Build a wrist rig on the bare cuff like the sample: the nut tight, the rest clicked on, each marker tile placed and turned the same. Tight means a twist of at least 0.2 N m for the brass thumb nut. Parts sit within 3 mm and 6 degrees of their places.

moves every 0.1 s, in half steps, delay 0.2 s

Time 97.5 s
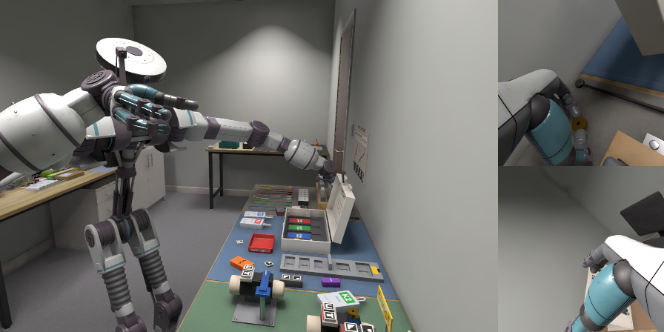C513 R466507401597518486483513402119t521486652i530630654m506630655e330556398 L626654653500600501426500567009t525464633i526424635m509446589e508550674

L500488500i501507497m500500496
L500478500m500500496
L499472499
L500464500m500500496
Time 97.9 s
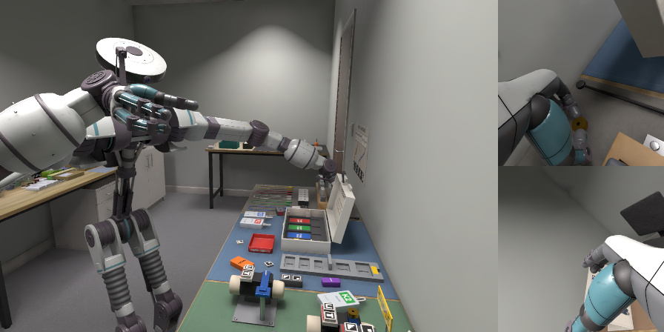C513 R466507401597518486483513402119t521486652i530630654m506630655e330556398 L626652653500600501426500567009t524464633i526424635m509446584e508549675

L500458500
L500450500m500499497
L499442501
L499440501
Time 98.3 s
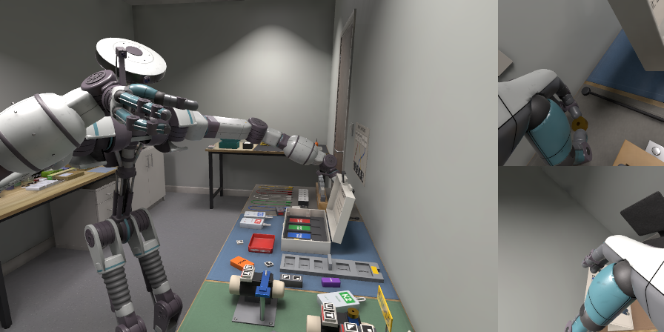C513 R466507401597518486483513402119t521486652i530630654m506630655e330556398 L626644653500600501426500567009t524464633i526424635m509446580e505545678

L500440500m500499499
L500440500
L501444499
L500464500
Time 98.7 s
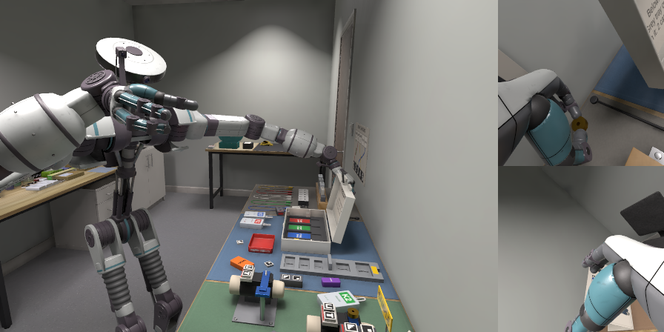C513 R466507401597518486483513402119t521486652i530630654m506630655e330556398 L626631653500600501426500567009t524464633i526424635m509444579e502541682

hold
hold
hold
L499484499500500497500
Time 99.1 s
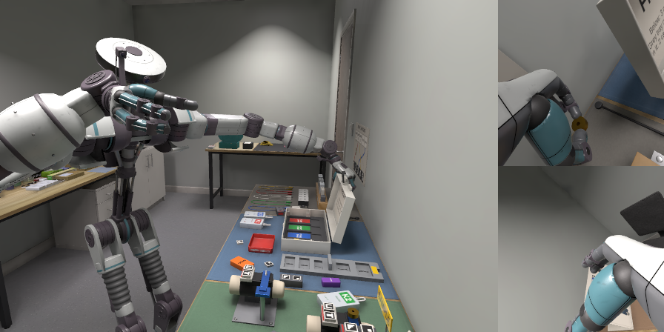C513 R466507401597518486483513402119t521486652i530630654m506630655e330556398 L626627653500600501426500567010t524464633i526424635m509444579e502539683

L497462497501498493500
L493428493502496486500
L487406488504494480500
L480392477504492474500
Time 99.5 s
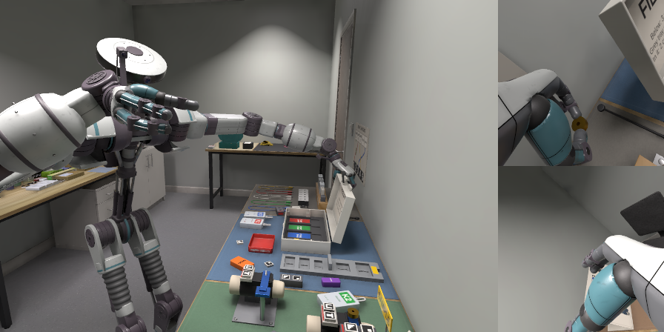C513 R466507401597518486483513402119t521486652i530630654m506630655e330556398 L626620652505600502425503566010t524464633i526424635m509444579e498536687

Re500498500 L474392466504492474500e434474551
L469398454503492476500e439486545
L464402441500492476500e441484539
L456412432497492476500e445482535
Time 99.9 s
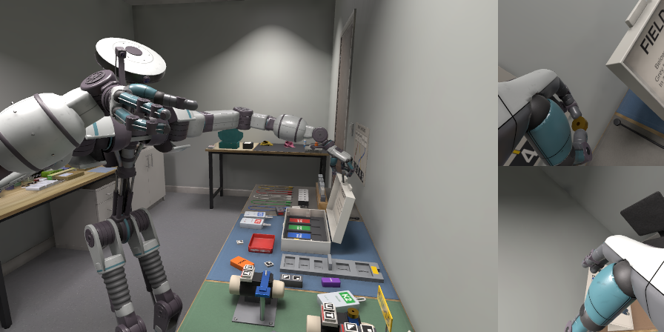C513 R466507401597518486483513402119t521486652i530630654m506630655e330556398 L622598646522597506423514562010t524464633i526424635m509444579e485531697

L450430427497492479500e455486527
L447436418496492480500e462494522
L445448414495492482500
L445460408493494483500
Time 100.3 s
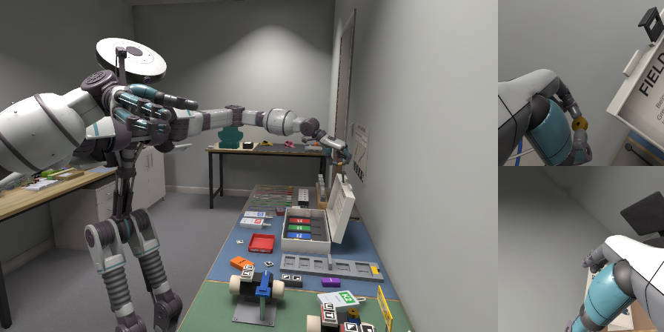C513 R466507401597518486483513402119t521486652i530630654m506630655e330556398 L612582631537593506422528557010t524464633i526424635m509444579e475528703

L443470407492494485500
L442476406489492488500
L440482404488492489500
L442486403487494494500
